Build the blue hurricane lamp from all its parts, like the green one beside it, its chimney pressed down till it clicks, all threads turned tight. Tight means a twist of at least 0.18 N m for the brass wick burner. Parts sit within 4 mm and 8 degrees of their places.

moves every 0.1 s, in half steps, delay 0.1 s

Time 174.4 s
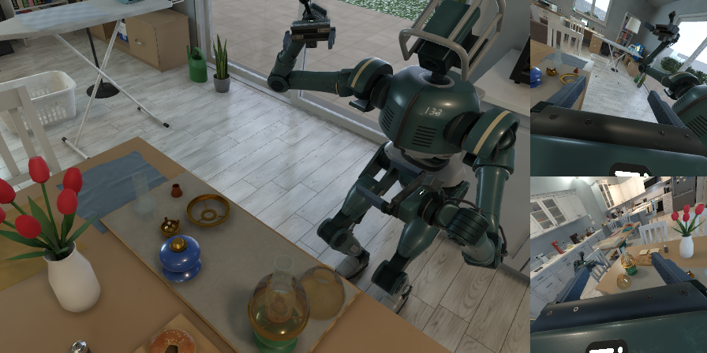C541 R530597502481507402404517520110e520660583 L566638416438507578576482563110e644687404

hold
B504501500
B513504500
B525509500
B537513500
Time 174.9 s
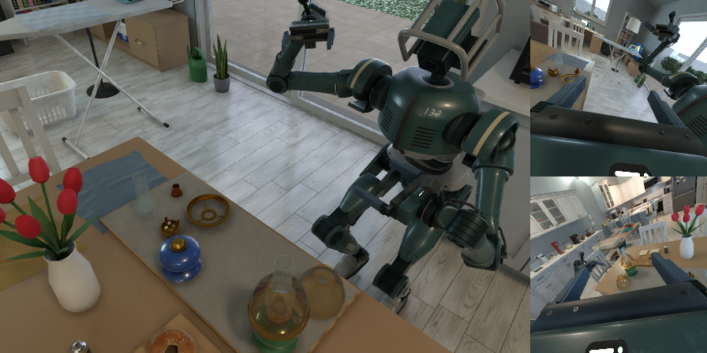C541 R528597499481507402404517520110e518660581 L565638413438507578576482563110e643687402

B547517500
B554519500
B557520500
B559521500
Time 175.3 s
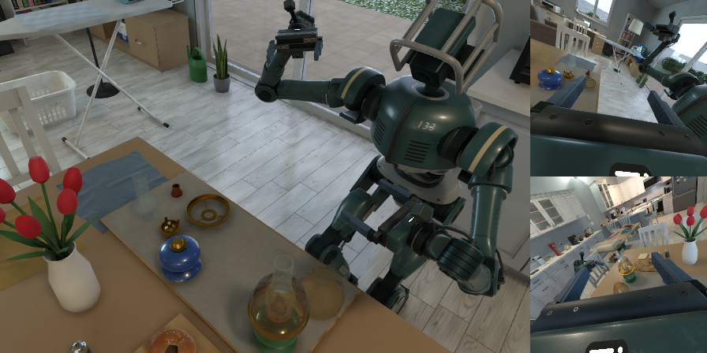C541 R517597479481507402404517520110e508660563 L553638394438507578576482563110e633687384

B557520500
B552518500
B545516501
B535512501
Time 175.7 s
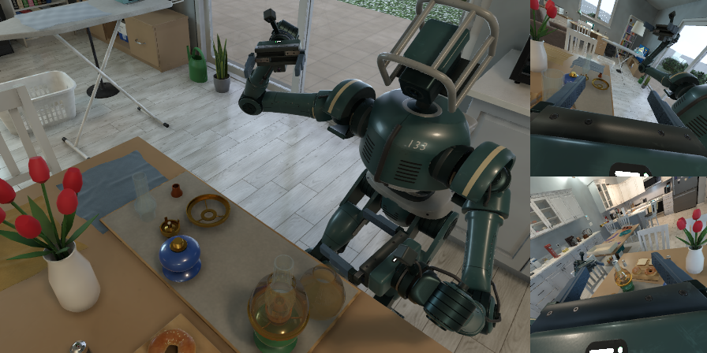C541 R504597457481507402404517520110e495660540 L540638371438507578576482563110e620687362

B523508500
B511504499
hold
hold
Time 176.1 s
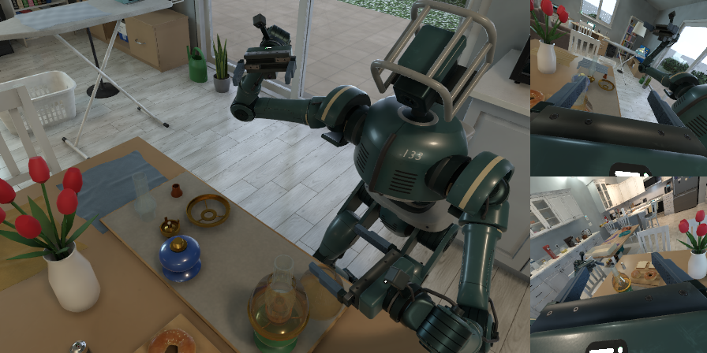C541 R499597448481507402404517520110e489660530 L536638363438507578576482562110e614687351

hold
hold
hold
hold
R496508496501500499460
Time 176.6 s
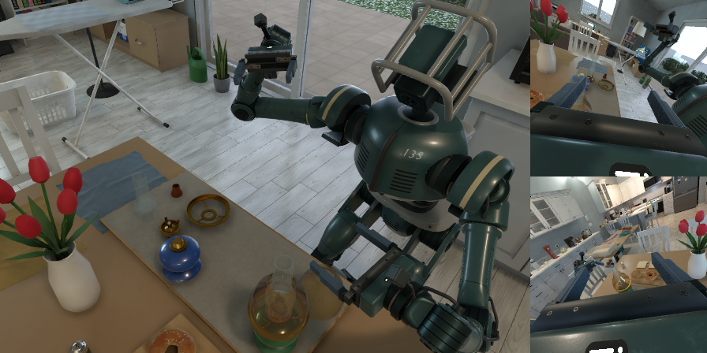C541 R499597449481507402404517520110e489660530 L536638363438507578576482563110e614687352

R488516489503502500460
R478530479506504500460
R469546471510506498467
R459562462513510498500
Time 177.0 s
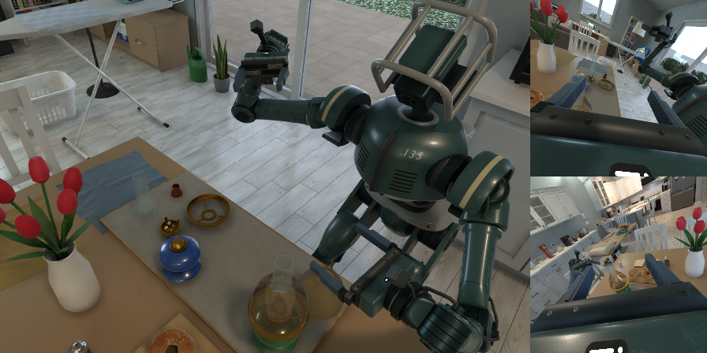C541 R496602446479510403404517522085e489662530 L536638363438507578576482563110e614687351

R454574456514512497500
R452582460516510498500
R455586469516510498500
R458590480516512498500
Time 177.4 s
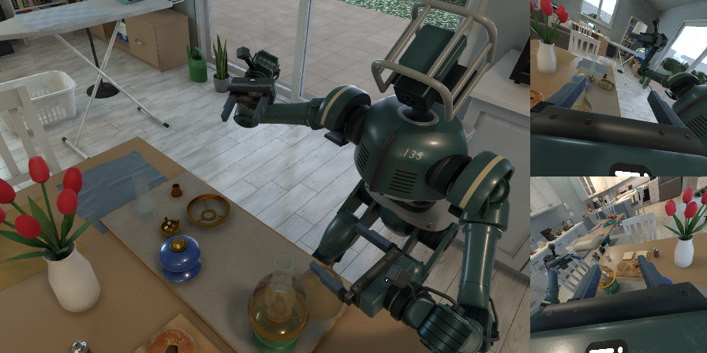C541 R486619437472521406406516532066e491668530 L536638363438507578576482563110e614687351

R461596488517512497500
R463600495517512497500e523536525
R466602501516512498500e528536526
R468600505516512498500e528532526
